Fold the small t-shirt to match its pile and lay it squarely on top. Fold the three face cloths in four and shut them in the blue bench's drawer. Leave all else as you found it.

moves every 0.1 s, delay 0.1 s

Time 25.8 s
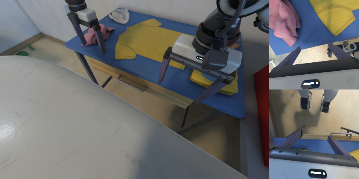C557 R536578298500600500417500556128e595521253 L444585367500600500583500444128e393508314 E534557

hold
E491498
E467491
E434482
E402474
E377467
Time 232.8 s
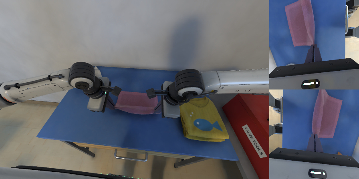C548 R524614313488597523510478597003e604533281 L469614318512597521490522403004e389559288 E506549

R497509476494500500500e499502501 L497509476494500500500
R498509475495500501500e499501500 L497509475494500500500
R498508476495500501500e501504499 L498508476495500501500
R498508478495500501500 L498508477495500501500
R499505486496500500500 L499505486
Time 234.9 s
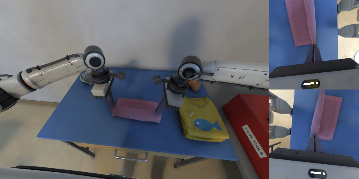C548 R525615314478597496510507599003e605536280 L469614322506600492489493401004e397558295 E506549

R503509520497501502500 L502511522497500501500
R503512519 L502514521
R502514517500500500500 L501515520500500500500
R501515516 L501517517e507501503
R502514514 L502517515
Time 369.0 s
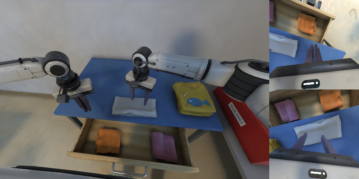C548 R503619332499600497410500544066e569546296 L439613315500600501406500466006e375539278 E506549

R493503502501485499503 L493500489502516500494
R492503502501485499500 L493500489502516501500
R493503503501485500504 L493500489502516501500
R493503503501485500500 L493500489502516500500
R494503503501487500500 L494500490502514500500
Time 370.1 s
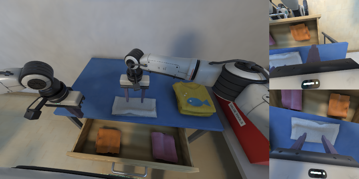C548 R498621334500600500400500507070e562546296 L434613307501600507400500507000e368538267 E506549

R500508500
R499516499
R499521499
R500520500
R500521500
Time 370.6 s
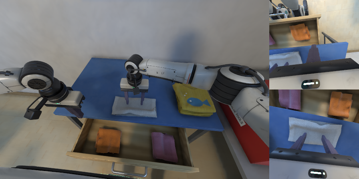C548 R498628334500600500400500507070e561549296 L434613307501600507400500507000e368538267 E506549

R500520500
R500513500
hold
L500500500
hold
R500503500500500500492
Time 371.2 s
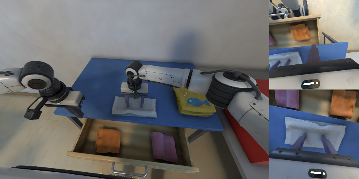C548 R497634334500600500400500507070e560552295 L434613307501600507400500507000e368538267 E506549

hold
hold
hold
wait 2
R501503500500500500493
hold
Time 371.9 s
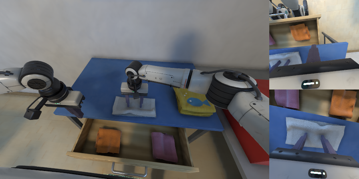C548 R497634334500600500400500507056e560552295 L434613307501600507400500507000e368538267 E506549

hold
R501503500500500500492
hold
hold
hold
R500503500500500500493
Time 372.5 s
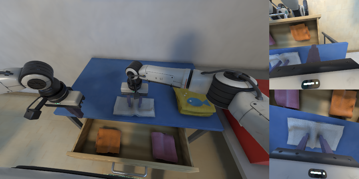C548 R497634334500600500400500507048e560552295 L434613307501600507400500507000e368538267 E506549

hold
R500503499500500500492
hold
hold
R501503500499500500493
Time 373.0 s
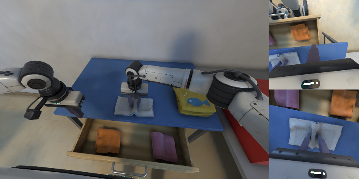C548 R497634334500600501400500507034e560552295 L434613307501600507400500507000e368538267 E506549

hold
hold
hold
R501503500500500500490
R501503500500500500490
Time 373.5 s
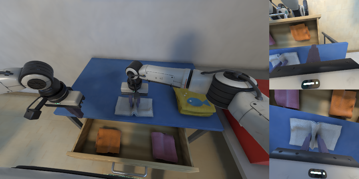C548 R497634334500600500400500507028e560552295 L434613307501600507400500507000e368538267 E506549

R501503500500500499490
R501503500500500499490
hold
hold
R500503500500500500493
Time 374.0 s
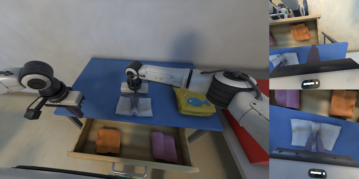C548 R497634334500600500400500507014e560552295 L434613307501600507400500507000e368538267 E506549

R500503500500500500493
R501503500500500500494
R501503500500500500494
R501503500500500500495
R501503500500500500495
R501503500500500500495
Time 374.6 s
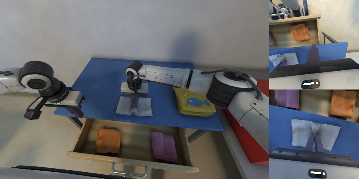C548 R497634334500600500400500507010e560552295 L434613307501600507400500507000e368538267 E506549

hold
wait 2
R501487500
R501471500
R500462500
R499461499
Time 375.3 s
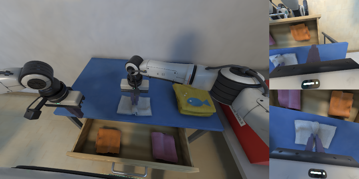C548 R498626334500600501400500507009e561549296 L434613307501600507400500507000e368538267 E506549

R500461500
R500462500
R500465497
R499470493499500501500
R498477487500500505500
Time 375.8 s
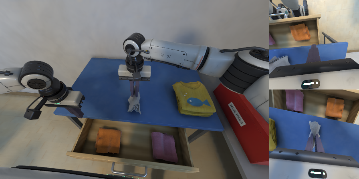C548 R497606333500600500400500507009e563539297 L434613307501600507400500507000e368538267 E506549

R496484482501501510500
R495489477501501513500
R495493473500500514500
R494496472500500513500
R494498473500501513500
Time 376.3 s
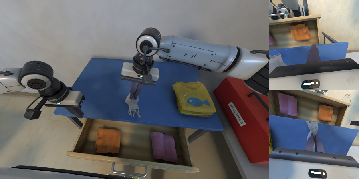C548 R495599322480598502402480507009e577538294 L434613307501600507400500507000e368538267 E506549

R495500473500501512500
R496503474500501511500
R495506474500500510500
R494507475501500510500
R495507475501500510500
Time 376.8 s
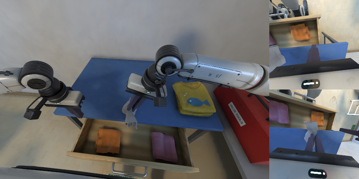C548 R492600307461592504409460508009e591545289 L434613307501600507400500507000e368538267 E506549

R495508475500501510500
R495509477500501510500
R495511480501500510500
R496514484500500508500
R496518488500500506500
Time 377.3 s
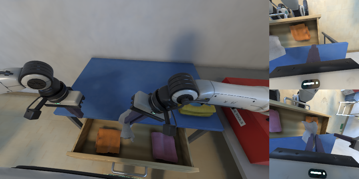C548 R490605295445583506417444508009e600555281 L434613307501600507400500507000e368538267 E506549

R495522492500500505500
R495523495501500505500
R496524497501500505500
R496523497501500505500
R495521498500500504500e501511494
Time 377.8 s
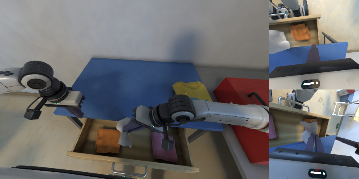C548 R487617292437578506423437508009e603564275 L434613307501600507400500507000e368538267 E506549

R495520500
R494519500500500502500
R494518500
R494518500500500502500
R495517501
